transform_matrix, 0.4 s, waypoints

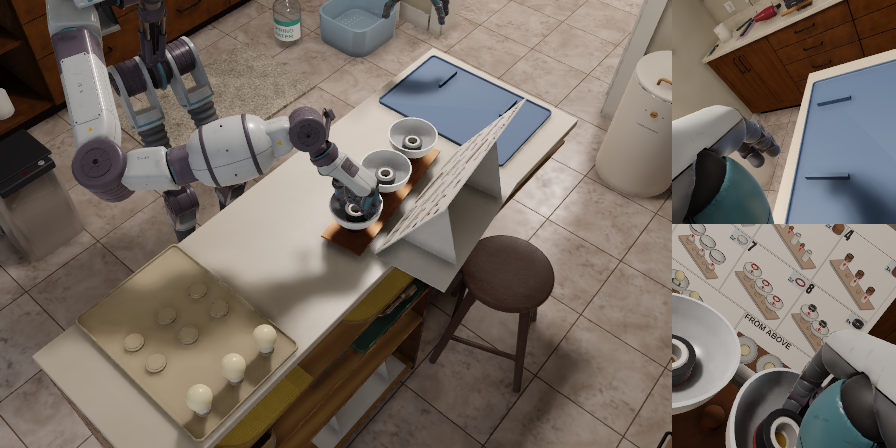R 782 91 91, -2 1 -100, 91 41 -2, 28, tips 21 25 153, 22 92 155, 9 55 80. L 382 613 195, 0 0 -100, -71 -71 0, 119, tips 22 22 148, 30 -138 149, 6 -138 150. Camera 1557 -551 1267, -50 38 -78, 60 80 0
right matrix: -0.414 0.910 -0.022 0.782 0.910 0.414 0.011 0.091 0.019 -0.015 -1.000 0.091; gripper: 0.028; thumb: 0.021 0.025 0.153; index: 0.022 0.092 0.155; middle: 0.009 0.055 0.080
left matrix: 0.709 -0.705 0.002 0.382 -0.705 -0.709 -0.001 0.613 0.002 -0.001 -1.000 0.195; gripper: 0.119; thumb: 0.022 0.022 0.148; index: 0.030 -0.138 0.149; middle: 0.006 -0.138 0.150

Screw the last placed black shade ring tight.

right matrix: 0.417 0.909 -0.011 0.784 0.909 -0.417 0.001 0.091 -0.004 -0.010 -1.000 0.092; gripper: 0.014; thumb: 0.021 0.027 0.153; index: 0.022 0.089 0.155; middle: 0.009 0.055 0.079
left matrix: 0.709 -0.705 0.002 0.382 -0.705 -0.709 0.000 0.613 0.002 -0.001 -1.000 0.195; thumb: 0.021 0.022 0.147
